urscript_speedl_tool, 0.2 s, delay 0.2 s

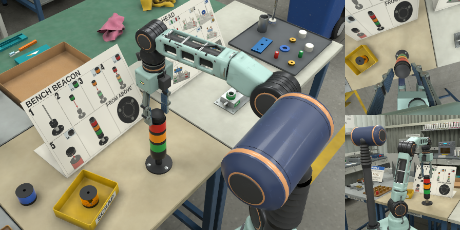R -51 846 856, 1 100 1, 69 -1 72, 60. Base. Camera 1100, 0 71 71, 100 0 0

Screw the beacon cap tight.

speedl(in_tool([-0.004, 0.000, 0.000, 0.02, -0.03, -0.18]), a=5)
rq_move(145)
set_base([0.000, 0.000, 0.00])
